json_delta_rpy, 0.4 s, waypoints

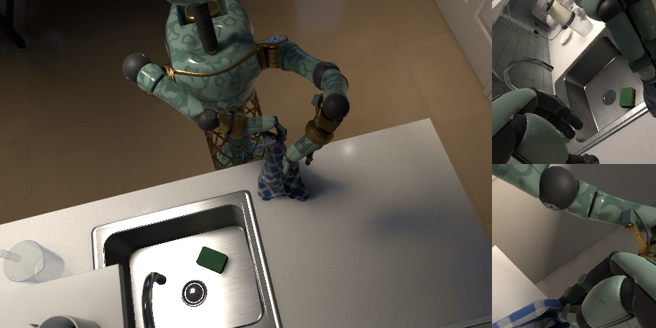R 370 123 1215, 20 44 -88, 12 88 46, 0, tips 11 32 105, 18 41 105, 4 43 106. L 471 149 1230, 14 4 -99, -27 96 0, 31, tips 12 -17 104, 18 -62 105, 3 -61 105. Camera 874 36 2182, -42 -1 -91, 21 97 -11

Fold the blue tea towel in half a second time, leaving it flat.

{"right": {"position": {"x": 0.5, "y": -2.9, "z": 5.3}, "rotation": {"roll": 1.5, "pitch": 0.2, "yaw": -0.8}, "thumb": {"thumb_x": 6.6, "thumb_y": 33.4, "thumb_z": -18.5}, "index": {"index_x": -3.4, "index_y": -22.1, "index_z": -12.9}, "middle": {"middle_x": 0.7, "middle_y": -13.3, "middle_z": -7.7}}, "left": {"position": {"x": -0.1, "y": 8.4, "z": 1.1}, "rotation": {"roll": -0.8, "pitch": -1.1, "yaw": 1.7}, "grip": 0.47, "thumb": {"thumb_x": 0.1, "thumb_y": 3.7, "thumb_z": 0.2}, "index": {"index_x": 0.0, "index_y": -3.7, "index_z": 0.4}, "middle": {"middle_x": 0.0, "middle_y": -4.5, "middle_z": 0.0}}}
